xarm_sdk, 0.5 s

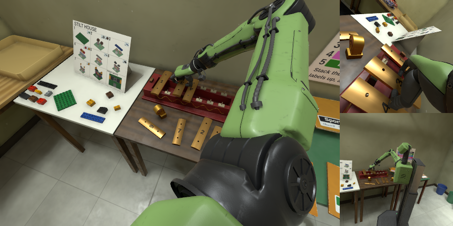R 474 -527 100, 6 -14 -99, 92 39 0, 22, tips 16 22 107, 17 72 108, 6 45 62, -10 43 55. Base. Head -46 53. Camera 103 -55 647, 42 -43 -80, -72 -70 0
arm.set_servo_cartesian([474.0, -527.3, 99.6, 179.8, 8.9, 113.1])
arm.set_gripper_position(194)
arm.move_thumb(16.3, 21.5, 107.4)
arm.move_index(17.3, 72.2, 108.0)
arm.move_middle(6.1, 44.7, 62.5)
arm.move_ring(-10.0, 43.1, 55.3)
base.move(0.0, 0.0, 0.0)
head.move(-45.9, 52.7)

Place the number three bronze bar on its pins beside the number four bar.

arm.set_servo_cartesian([478.0, -527.1, 101.3, 179.6, 9.2, 112.7])
arm.set_gripper_position(63)
arm.move_thumb(17.3, 41.5, 98.6)
arm.move_index(20.5, 52.3, 97.9)
arm.move_middle(6.1, 44.2, 62.7)
base.move(0.1, 0.0, 0.0)
